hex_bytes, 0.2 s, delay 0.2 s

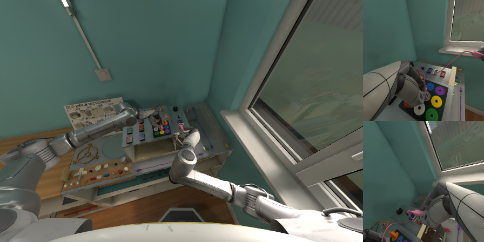R 12 520 395, -43 50 75, 87 0 50, 2, tips 16 37 134, 18 60 136, 7 49 69, -11 47 61. L -132 596 486, 43 88 -21, -50 4 -86, 0, tips 17 -40 133, 17 -61 135, 7 -48 67, -11 -47 60. Base. Head 0 49. Camera 1636, 0 75 66, 100 0 0

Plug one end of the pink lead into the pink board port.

800800800800800800FFF8008008008008008008008008008008008008107EB7D0800800800FF0800800800800800800800800800800800800800800800800800
